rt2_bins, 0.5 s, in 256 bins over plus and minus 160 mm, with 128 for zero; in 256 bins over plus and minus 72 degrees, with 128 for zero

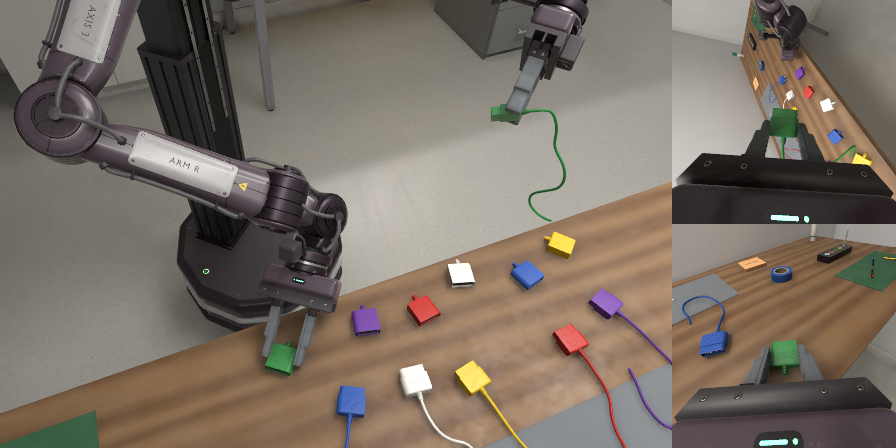R 409 -541 16, 10 -84 -53, -99 -12 0, 38. L 608 -199 271, -11 -80 -59, 6 59 -80, 38. Camera 599 -803 710, -24 58 -78, 92 39 1

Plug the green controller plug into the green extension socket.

0 129 130 145 128 128 130 190 128 128 128 128 128 128 255
